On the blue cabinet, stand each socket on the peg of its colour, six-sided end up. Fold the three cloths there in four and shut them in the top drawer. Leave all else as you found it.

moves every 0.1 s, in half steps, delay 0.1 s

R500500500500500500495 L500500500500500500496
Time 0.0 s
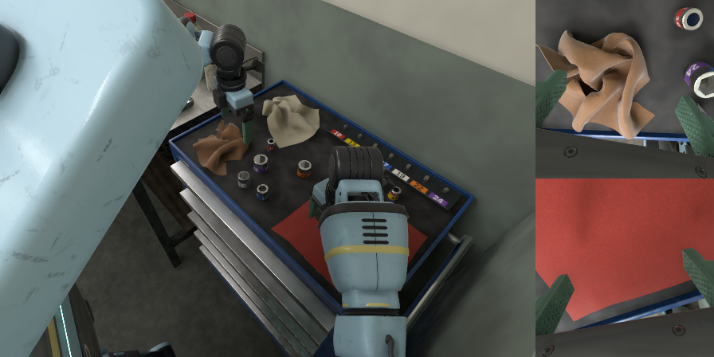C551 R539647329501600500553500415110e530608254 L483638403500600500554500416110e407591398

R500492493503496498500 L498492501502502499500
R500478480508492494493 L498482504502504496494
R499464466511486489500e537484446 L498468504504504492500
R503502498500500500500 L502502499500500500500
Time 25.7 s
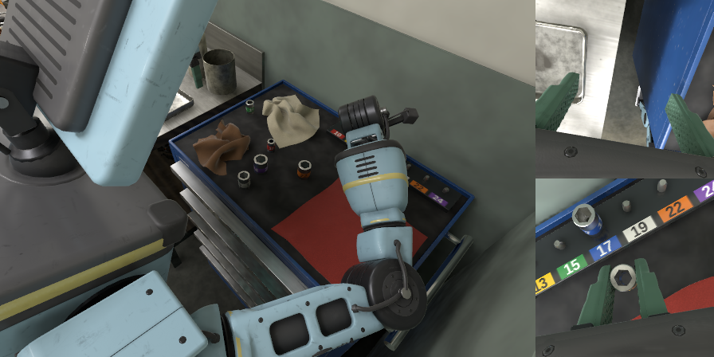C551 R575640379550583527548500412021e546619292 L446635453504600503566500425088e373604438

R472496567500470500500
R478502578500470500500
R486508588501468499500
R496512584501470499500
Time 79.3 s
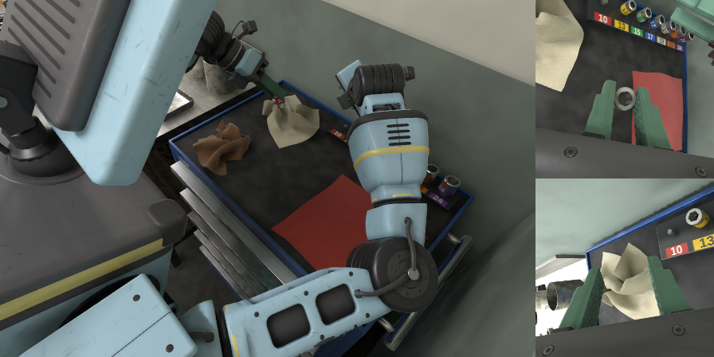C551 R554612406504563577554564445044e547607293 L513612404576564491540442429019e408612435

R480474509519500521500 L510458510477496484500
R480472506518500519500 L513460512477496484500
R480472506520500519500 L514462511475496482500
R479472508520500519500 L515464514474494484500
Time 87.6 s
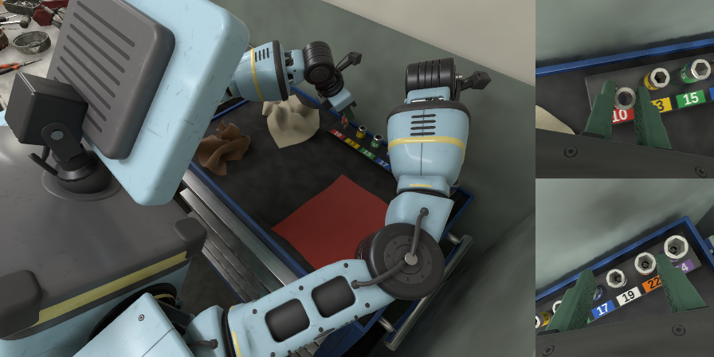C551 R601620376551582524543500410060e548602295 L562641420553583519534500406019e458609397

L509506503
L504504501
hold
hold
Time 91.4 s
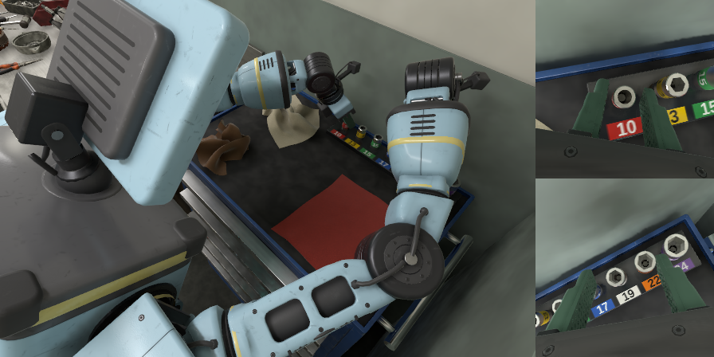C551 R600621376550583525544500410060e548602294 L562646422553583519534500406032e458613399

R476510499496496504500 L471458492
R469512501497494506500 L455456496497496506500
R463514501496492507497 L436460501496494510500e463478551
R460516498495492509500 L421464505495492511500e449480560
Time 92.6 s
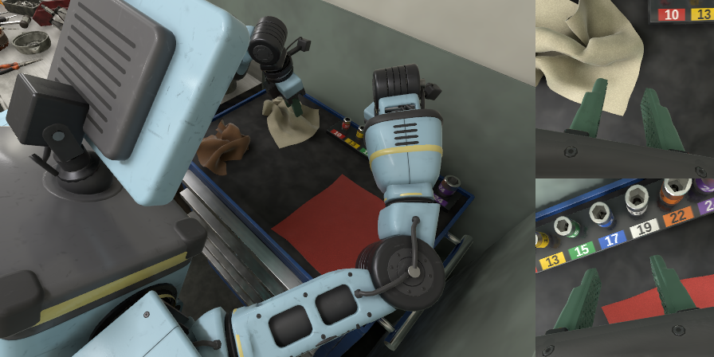C551 R575630376530593521560499420051e549607293 L519631412530594517549499413039e434607425

R459518497495490509496e501504499 L430506446491488516503e476480513
R462518497492492509500 L430508443491490516500e472460512
R462512497493492507500e499496504 L430508443491490516500e473460508
R465518497495492509500e500508503 L438512447492490514500e479470505
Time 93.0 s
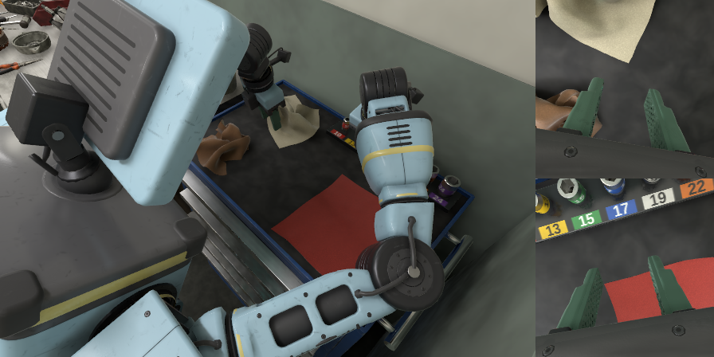C551 R566634375523596519565499424047e550608293 L503633399519597513556500417042e428601427

R473512497496494507500 L449508455492492512503e484472502
R482510499496496504500 L462506464495494509500e489478500
R487506499497498503497 L474506475495496506500e493492502
R492502500499498501497 L487502488
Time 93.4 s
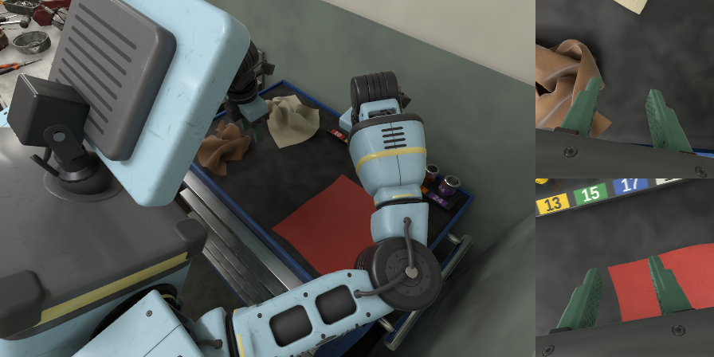C551 R562636375519597517568499426046e550609293 L495634392513599510560500420045e426597428

L496502496499500501500
hold
hold
hold
hold
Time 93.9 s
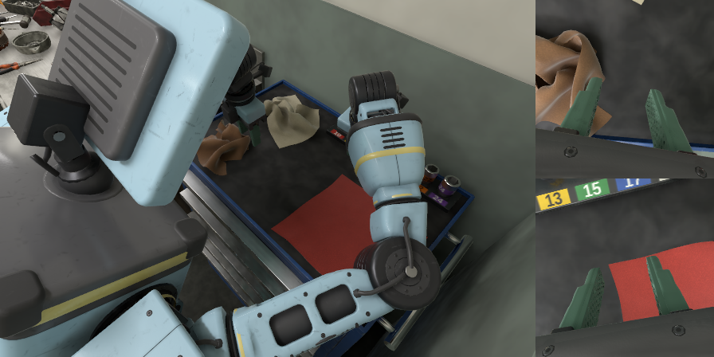C551 R561637375519597517568500427044e550609294 L494634391512599509560500420045e426597428

hold
R500502500e500496497 L501502501e500498500
Re498492496 Le499492499
Re498490496 Le497488500
R500504500e497488494 Le496486499
R500506500e497484494 L500504500e496484499
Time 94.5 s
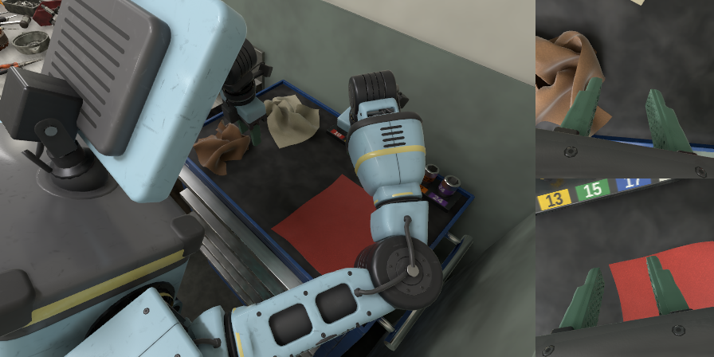C551 R561637375519597517568499427044e549607293 L494634391512599509560500420045e425595428

Re496480493 Le494480497
R501506499499500501500e493480493 Le494480497
Re490472493 Le491474495
Re488472492 Le491472492
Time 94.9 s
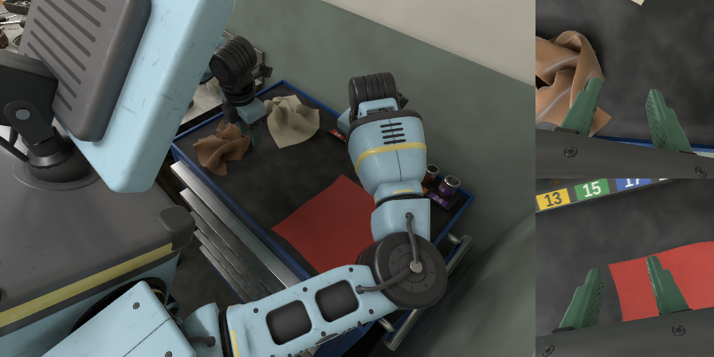C551 R561637375518597516568500427044e548602291 L494634391512599509560500420045e423590427

Re487472493 Le490472490
Re484472493 Le491472489
Re483472495 Le490472488
R500500500e481474496 L500500500e491474486
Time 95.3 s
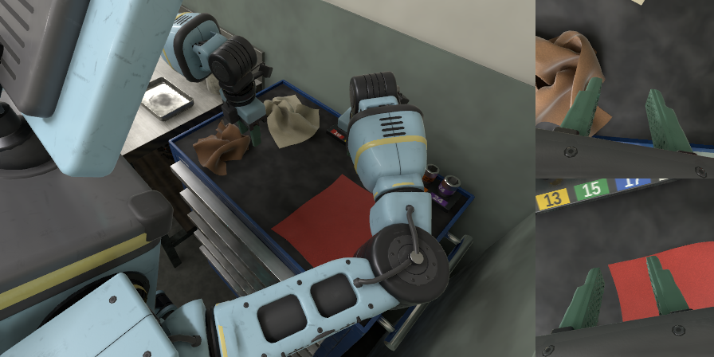C551 R561637375518597516568499427044e544595290 L494635391512599509560500420045e421583425

Re483478498 Le491478486
R499498501e484480496 L500498500e493480487
R500496500e489484498 Le494484489
R500496500e491490497 L501496499
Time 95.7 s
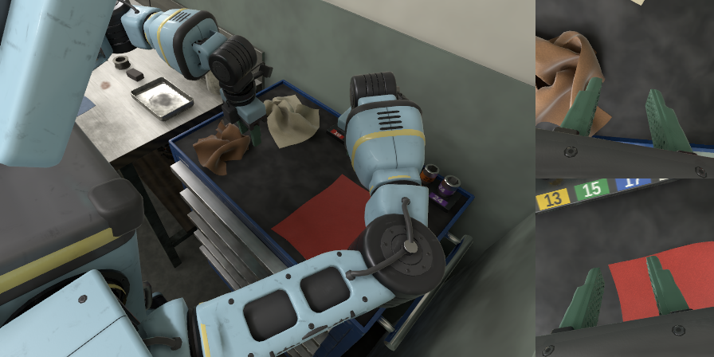C551 R561637375518597516568499427044e541591290 L494634391512599509560500420045e420579422

Re494496497 L501496499
L500498500
hold
hold
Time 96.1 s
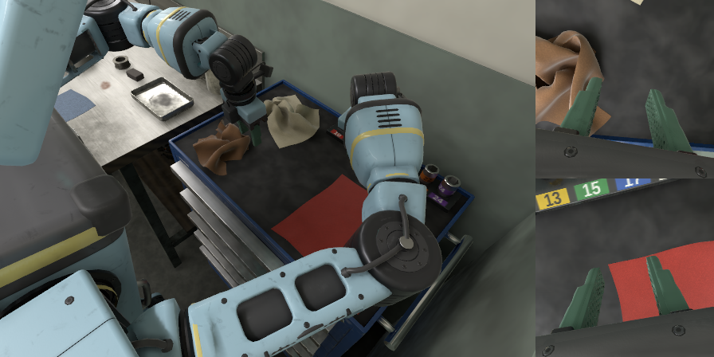C551 R561637375518597516568499427044e540590290 L494634391512599509560500420045e420578421

R500496500503500500500
hold
R499500499500500500500 L503498491
R497502500499500501500 L506500481499498501500
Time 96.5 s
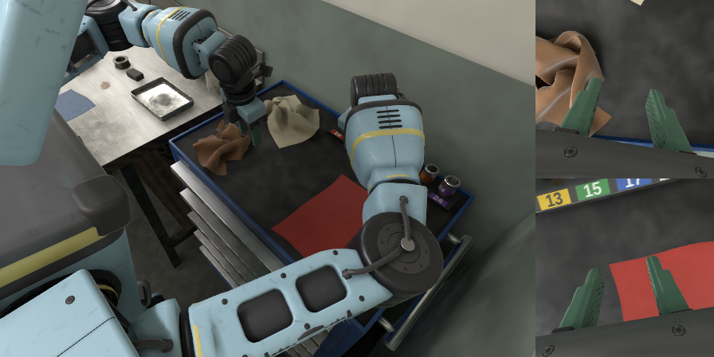C551 R561637375518597517568500427044e540590290 L494634391512599509560500420045e420578421

R497506500497500503500 L512500470
R497508500496500504500 L517502456497498503500
R494510500495500506500 L521504443497496503500
R493514499495500506500 L523508434496494504500
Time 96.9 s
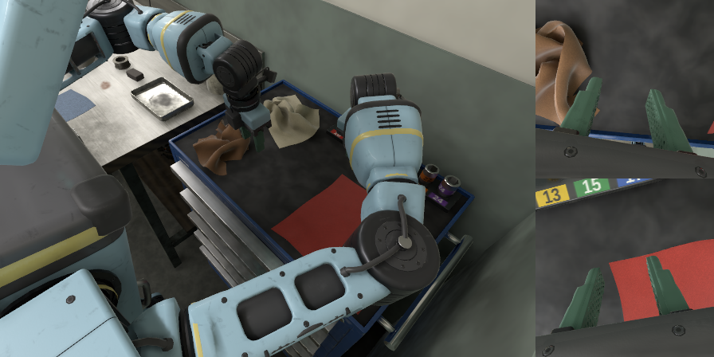C551 R560638375515598514568500427044e539591292 L497635383510599508562500421045e427579416

R493516499495500506500 L525510430496494504500
R493516499495500506500 L526514428496494504500
R493514499493500507500 L525516430496496504500
R493516499493500507497 L525518430496496504500e545506452
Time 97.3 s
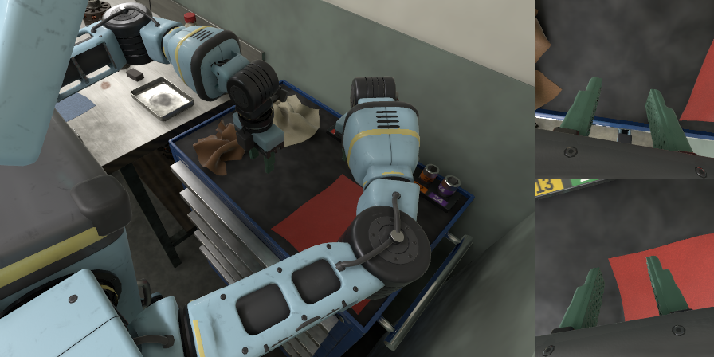C551 R559642375510599510568500427044e538593294 L503638367506600505565500424045e438581407

R493516502495500506500 L523520431496494504500
R492516500495500506500 L522520433496494504497
R493516499493500507500 L521526434496498504500
R494514500493500507500 L521530437497500503496
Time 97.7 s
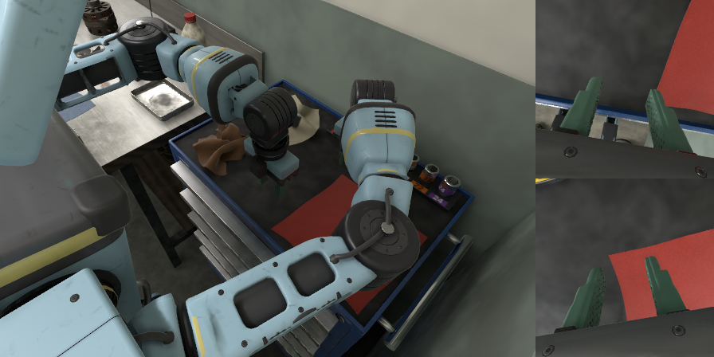C551 R557646375505600505568500427041e536594298 L508642352502600502568500427042e447584396

R494512500495500506500 L518530446
R494510500494500503500 L514528456499500501500
R496508499496500502500 L510524469
R497506500497500503500 L506518479
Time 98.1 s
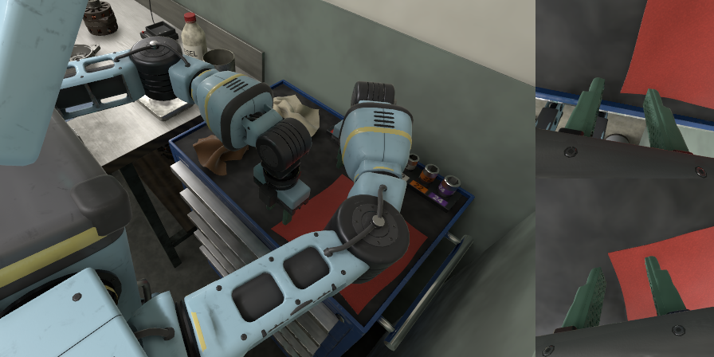C551 R556649375501600501568500427041e535595300 L511649341500600501568501427041e452589387

L504508487499500499500
L501502496
R500500500 L500500500
hold
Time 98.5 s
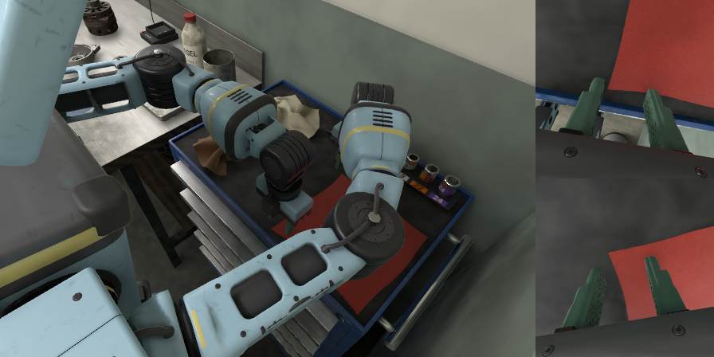C551 R556649374500600500568500427041e534595301 L512651339500600500568500427041e452589386

hold
R499506499 L500506500
R499514499 L500514500
R498522496 L500520500
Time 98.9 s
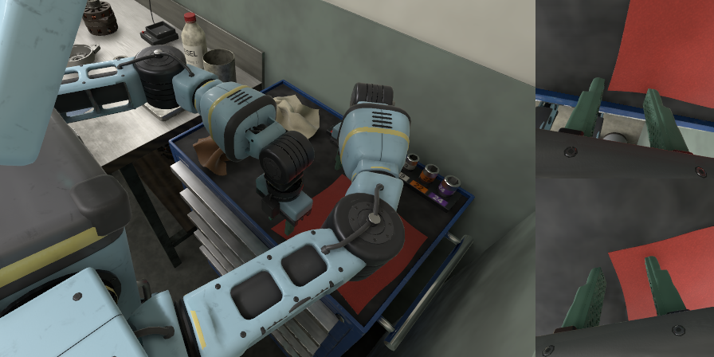C551 R555651374500600500568500427041e534596300 L512652339500600500568500427041e452590386

R498526496 L500524500e501506499
R497526497 L500524500
R499518499 L501518501
R500512500 L500512500
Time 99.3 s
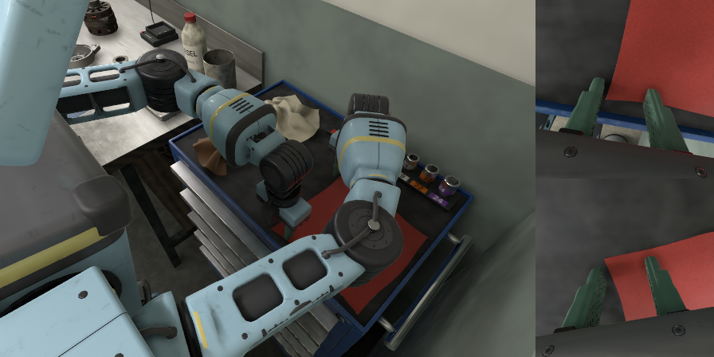C551 R555656374500600500568500427041e535599300 L512657339500600500568500427041e452592386

R500508500 L500508500
R500508500 L500508500
hold
hold
R500508500501500501494 L500508500500500503495
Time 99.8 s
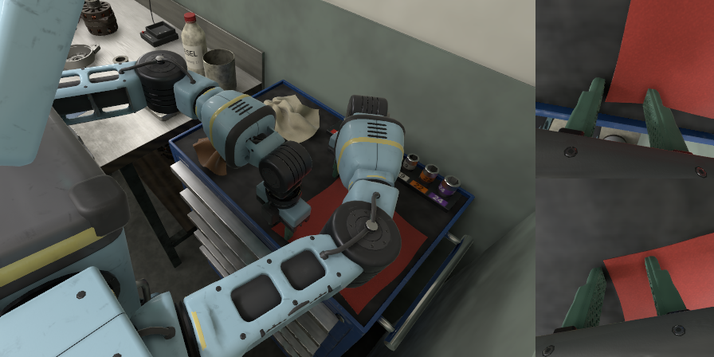C551 R555656374501600500568499427041e534599300 L512657339501600500568499427040e452592386

hold
L499508501501500501497
L499508501501500501490
R499508501499500501500
